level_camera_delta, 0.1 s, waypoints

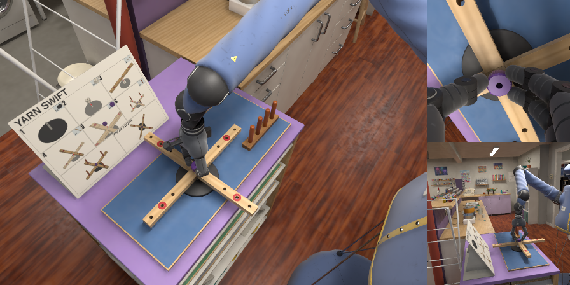R -53 811 504, -1 100 0, -40 0 92, 22, tips 0 -25 176, 15 18 178, -15 23 178. Camera 908, 0 81 59, 100 0 0

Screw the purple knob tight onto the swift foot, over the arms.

R500502502500562500486t500512496i500491497m500488496
